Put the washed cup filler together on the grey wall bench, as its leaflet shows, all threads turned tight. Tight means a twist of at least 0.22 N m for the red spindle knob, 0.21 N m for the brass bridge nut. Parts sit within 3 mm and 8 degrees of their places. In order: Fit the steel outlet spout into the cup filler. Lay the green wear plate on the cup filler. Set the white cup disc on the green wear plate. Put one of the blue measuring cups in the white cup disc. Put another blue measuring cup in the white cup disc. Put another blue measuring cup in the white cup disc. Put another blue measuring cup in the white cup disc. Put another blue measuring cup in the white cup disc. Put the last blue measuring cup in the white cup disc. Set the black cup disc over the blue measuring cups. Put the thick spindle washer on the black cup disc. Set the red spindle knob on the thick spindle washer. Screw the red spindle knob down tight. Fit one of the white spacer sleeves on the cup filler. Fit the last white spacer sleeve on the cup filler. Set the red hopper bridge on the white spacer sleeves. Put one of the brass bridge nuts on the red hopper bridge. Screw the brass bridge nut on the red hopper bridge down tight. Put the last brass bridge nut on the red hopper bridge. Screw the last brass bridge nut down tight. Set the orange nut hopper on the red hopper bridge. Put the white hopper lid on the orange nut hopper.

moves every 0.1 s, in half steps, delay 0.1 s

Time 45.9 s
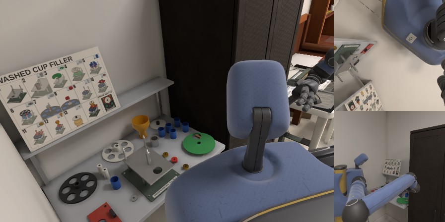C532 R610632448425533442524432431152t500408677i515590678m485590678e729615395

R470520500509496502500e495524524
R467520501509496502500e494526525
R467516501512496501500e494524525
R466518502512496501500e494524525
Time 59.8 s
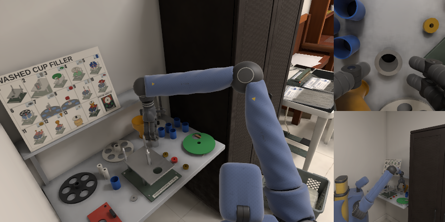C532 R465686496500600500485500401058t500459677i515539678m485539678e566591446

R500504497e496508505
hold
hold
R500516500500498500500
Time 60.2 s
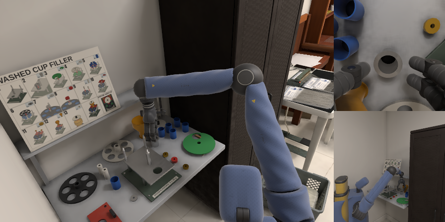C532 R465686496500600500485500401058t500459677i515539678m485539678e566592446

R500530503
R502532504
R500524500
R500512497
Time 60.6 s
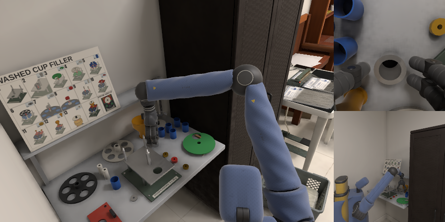C532 R465693497500600500486500401058t500459677i515539678m485539678e567595450

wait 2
R498498499
hold
R500500500
hold
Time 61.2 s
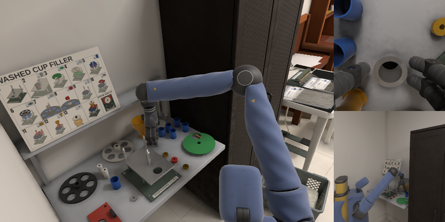C532 R465693497500600500486500401058t500459677i515539678m485539678e567595450

hold
R498498499
hold
Rt500504500i500496500m500496500
Rt500505500i500495500m500495500
Rt500505500i500495500m500495500
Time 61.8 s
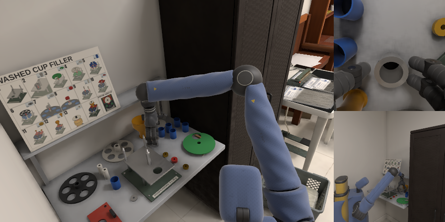C532 R466693497500600500486500401053t500462677i515537678m485537678e567595450

Rt500505500i500495500m500495500
Rt500505500i500495500m500495500
Rt500505500i500495500m500495500
Rt500503499i500497499m500497499
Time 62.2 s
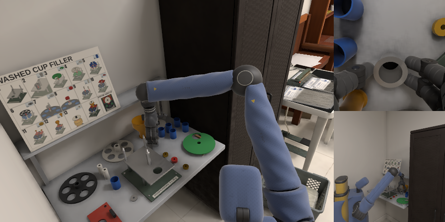C532 R465693497500600500486500401045t500466677i515532678m485533679e567595450

Rt500511497i500492498m500492498
Rt500518494i500487496m500487496
Rt500520494i500485496m500485496
Rt500520494i500485496m500484496
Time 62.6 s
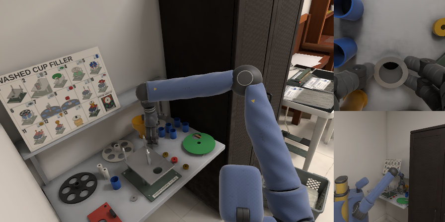C532 R466694497500600500486500401037t500470676i515529677m485531678e567595450

Ri500487497m500484496
hold
hold
hold
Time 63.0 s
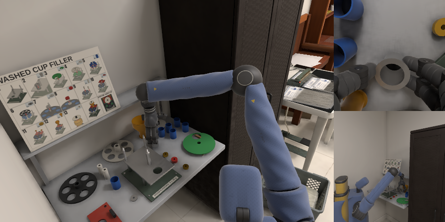C532 R466693497500600500486500401036t500471676i515528677m485530678e567595450

hold
R500496497
hold
R498496496
hold
R500496497
R500494497
R501478496499494502500
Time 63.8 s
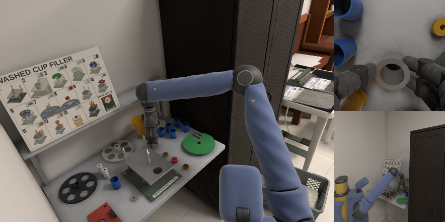C532 R466693497500600500486500401036t500471676i515528677m485530678e568595450

R502460491499488502500
R512446474500480500500
R520444453500474500500
R527442430500474500500
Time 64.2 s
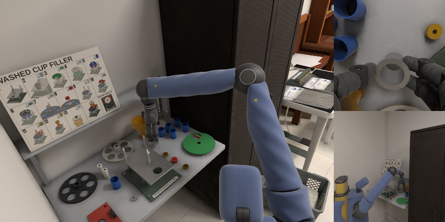C532 R467685493500600500498500400036t500470676i515528677m485530678e572589444

R529444414500478500500e546460455
R527446403500480500500e547462453
R524448393498484499500e545466456
R519456390498488499500e539472461
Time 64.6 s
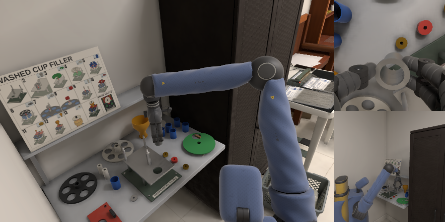C532 R474673474499600501514501401036t500471676i515528677m485530678e583580433

R513462388498490499500e533478465
R507470386497490498500e524482471
R501478388497492498500e517486478
R491488401498494499500e505492486
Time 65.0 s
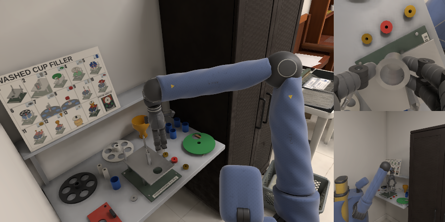C532 R477666449499600501522501403036t500471676i515528677m485530678e589575426

R487498413498494499500e498498493
R484508431e492502504
R484518448498496499500
R490524470
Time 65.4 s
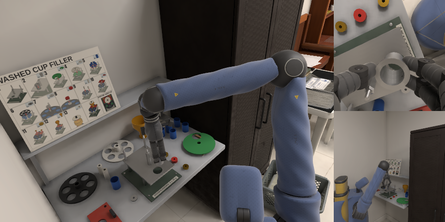C532 R474666432500600501526501403036t500471676i515528677m485530678e588575425

R495526486
R500514497
hold
hold
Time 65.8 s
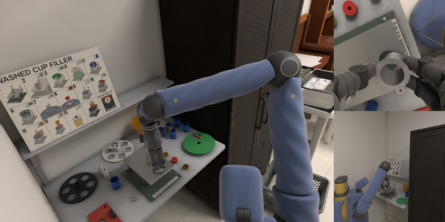C532 R474671430500600501527500404036t500471676i515528677m485530678e587577428

R497498498
hold
hold
hold
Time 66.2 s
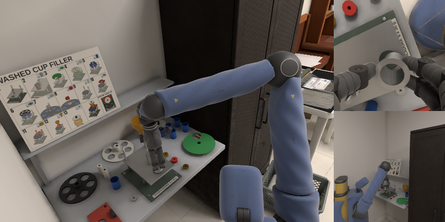C532 R474671430500600500527500404036t500471676i515528677m485530678e587577428

R498500499
hold
hold
hold
R498496499511500506500
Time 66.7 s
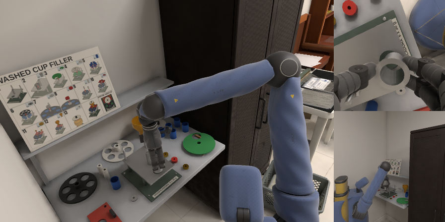C532 R474671430500600500527500404036t500471676i515528677m485530678e587577428

R499496502519500511500
R499496502514500508500
R498496499505500504500
hold
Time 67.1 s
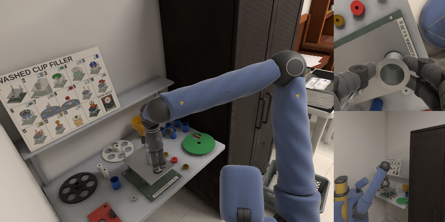C532 R473671431495599509527510404036t500471676i515528677m485530678e590576427

hold
R498498499
R498502499
R500508497
R500510497
